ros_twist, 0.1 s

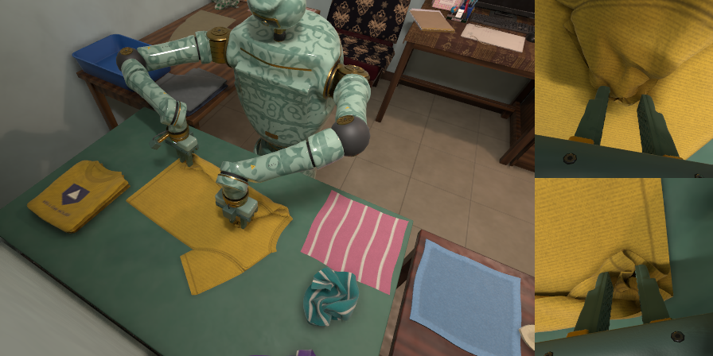R 474 -177 787, 0 0 -100, -10 -100 0, 25. L 592 116 788, 0 0 -100, 1 100 0, 30. Base. Camera 962 391 1541, -57 -29 -77, -48 87 3

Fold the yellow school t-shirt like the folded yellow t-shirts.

right_twist: {linear: {x: 0.000, y: 0.000, z: 0.000}, angular: {x: 0.00, y: 0.00, z: 0.00}}
right_gripper: {position: 0.025}
left_twist: {linear: {x: 0.000, y: 0.000, z: 0.000}, angular: {x: 0.00, y: 0.00, z: 0.00}}
left_gripper: {position: 0.030}
cmd_vel: {linear: {x: 0.000, y: 0.000}, angular: {z: 0.00}}
